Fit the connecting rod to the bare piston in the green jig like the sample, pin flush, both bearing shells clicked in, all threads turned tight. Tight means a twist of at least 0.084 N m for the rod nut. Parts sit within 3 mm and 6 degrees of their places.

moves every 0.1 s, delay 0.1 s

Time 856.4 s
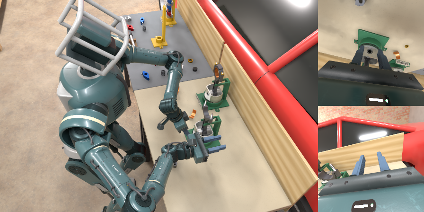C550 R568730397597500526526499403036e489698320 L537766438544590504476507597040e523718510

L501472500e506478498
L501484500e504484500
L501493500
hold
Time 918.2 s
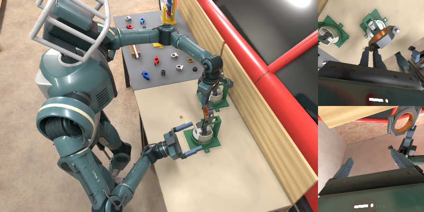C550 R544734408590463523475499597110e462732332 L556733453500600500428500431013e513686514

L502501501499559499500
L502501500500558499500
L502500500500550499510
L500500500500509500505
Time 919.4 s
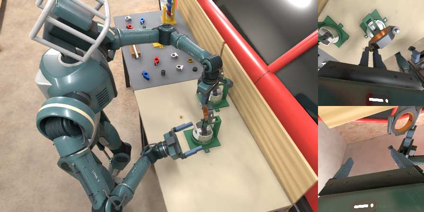C550 R544734408590463523475499597110e462732332 L556733453500600500428500431013e513686514

L502500501500558499500
L502500500499559499500
L502500500499550499510
L500500500500509500505
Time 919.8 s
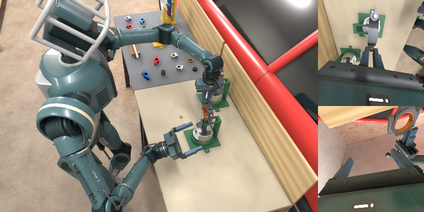C550 R544734408590463523475499597110e462732332 L557733453500600500400500501012e513685514

L499500500501465500500
L498500499501446500500
L498500499500442501500
L498500499500441501500
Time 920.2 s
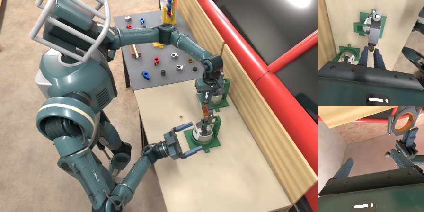C550 R544734408590463523475499597110e462732332 L557733453500600500407500463017e513685514

L499500500501449501493
L500500500500491500500
L501500501499535499495
L501500501499555499500
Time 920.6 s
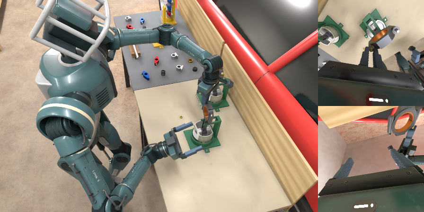C550 R544734408590463523475499597110e462732332 L556733453500600500428500431013e513686514

L502500501500558499500
L502500500500559499500
L502500500500551499510
L500500500500509500505
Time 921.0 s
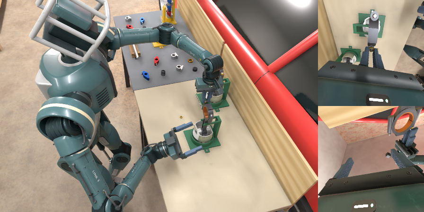C550 R544734408590463523475499597110e462732332 L557733453500600500401500511012e513685514

L499500500500464501500
L498500500500445501500
L498500500501442500500
L498500499501442500500
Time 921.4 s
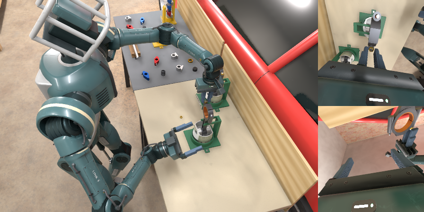C550 R544734408590463523475499597110e462732332 L557733453500600500407500462017e513685514

L499500498500449501493
L500500499500490500500
L501501501500535500495
L502501501499555500500
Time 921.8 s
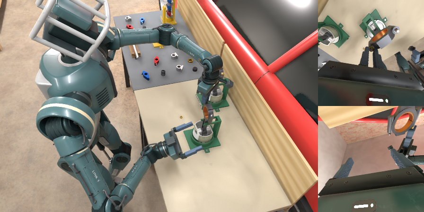C550 R544734408590463523475499597110e462732332 L556733453500600500428500431013e513686514

L502501501499559499500
L502501500499559499500
L502500500500550499510
L500500500500509500505
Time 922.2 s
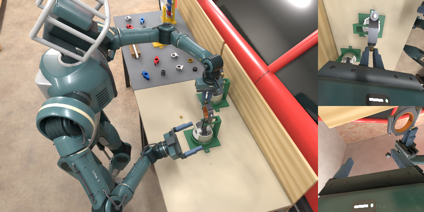C550 R544734408590463523475499597110e462732332 L557733453500600500401500511013e513685514

L499499500500465500500
L498500500501445500500
L498500499501442501500
L499500499500442501500
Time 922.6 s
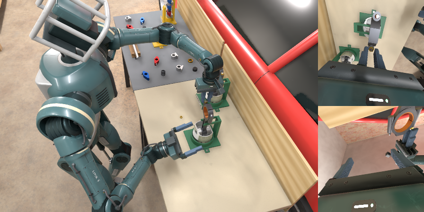C550 R544734408590463523475499597110e462732332 L557733453500600500407500462017e513685514

L499500499500449501493
L499501500500490500500
L501500501500535499495
L502501501500555499500
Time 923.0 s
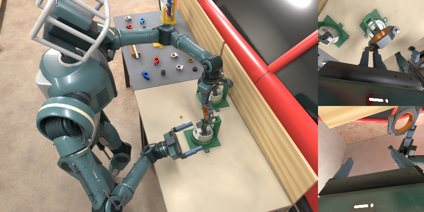C550 R544734408590463523475499597110e462732332 L556733453500600500434500425013e513686514

L502500501500559500500
L502500500500559500500
L502500500499555499500
L501500500499534499500
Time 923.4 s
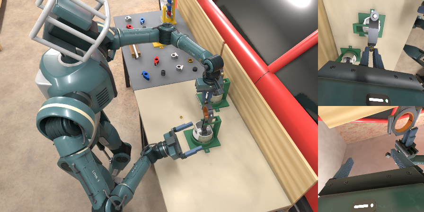C550 R544734408590463523475499597110e462732332 L557733453499600500400499501012e513685514

L500500500500511500500
L500500500500502500500
hold
L500500500500496500510
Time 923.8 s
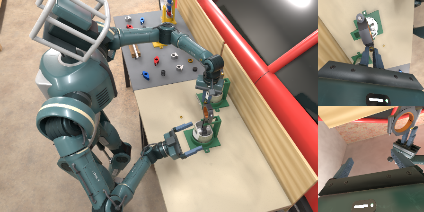C550 R544734408590463523475499597110e462732332 L557733453500600500405500531012e513684514

L499500500500475500505
L498500500500453501500
L498500500501443501500
L498500500501441501500
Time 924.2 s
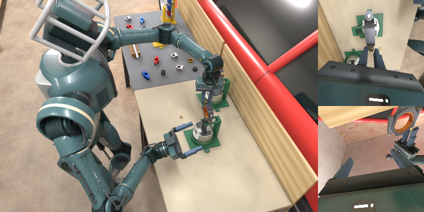C550 R544734408590463523475499597110e462732332 L557733453500600500401500484017e513685514

L498500499500442500500
L499500499500450500493
L500500500500491500500
L501500500500535500495
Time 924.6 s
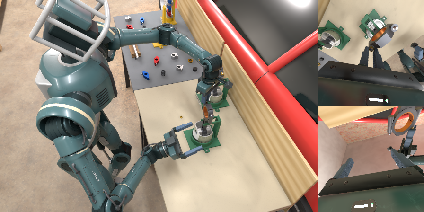C550 R544734408590463523475499597110e462732332 L556733453500600500438500422013e512686514

L502500501500555500500
L502500501500558499500
L502500500499558499500
L502500500499551499510
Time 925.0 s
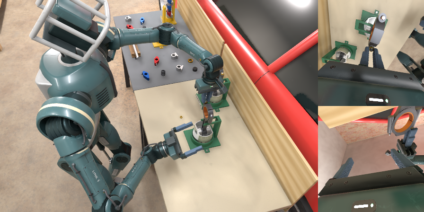C550 R544734408590463523475499597110e462732332 L557733453500600500401500490013e513685514

L501500500500510500505
L499500500501465501500
L498500499501445501500
L498500499500441500500
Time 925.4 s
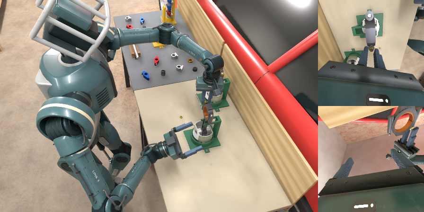C550 R544734408590463523475499597110e462732332 L557733453499600500401499484018e513685514

L498500499500441500500
L498500500501450501493
L500500500500491500500
L501500500500535499495
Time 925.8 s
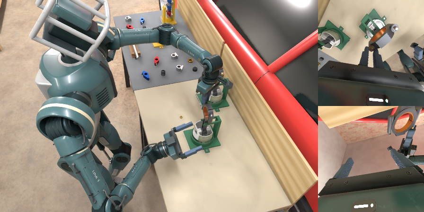C550 R544734408590463523475499597110e462732332 L556733453500600500438500422013e513686514

L502500501500555499500
L502500500499559500500
L502501500499559500500
L502500500500551499510
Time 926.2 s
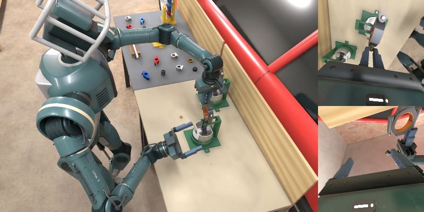C550 R544734408590463523475499597110e462732332 L557733453500600500402500479012e513685514

L500500500500509499505
L499500500500465500500
L498500500500445501500
L498500499500441501500
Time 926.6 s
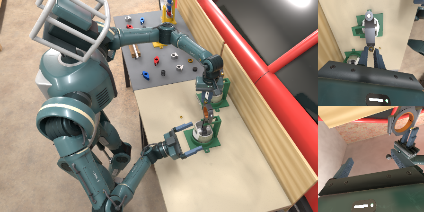C550 R544734408590463523475499597110e462732332 L557733453500600500401500484017e513685514

L499500499501441501500
L499500499501449501493
L500501500500491500500
L501501501500536499495
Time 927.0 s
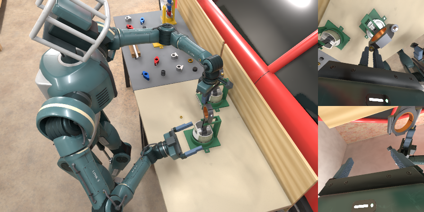C550 R544734408590463523475499597110e462732332 L556733453500600500439500421013e513686514

L501501501500555499500
L502501501499558500500
L502501501499558500500
L502500500500555499510
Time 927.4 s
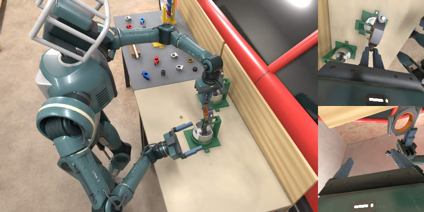C550 R544734408590463523475499597110e462732332 L557733453499600500401499489012e513685514

L501500499500535499505
hold
L500500500500502500500
L500500501500496500500
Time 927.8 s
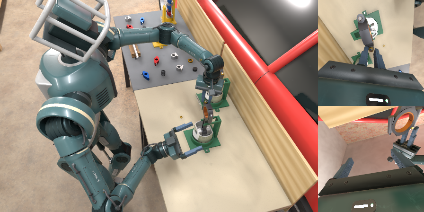C550 R544734408590463523475499597110e462732332 L557733453500600500405500531018e513684514

L499500500500477500500
L498500500500457501500
L498500500500448501500
L499500500501447501500
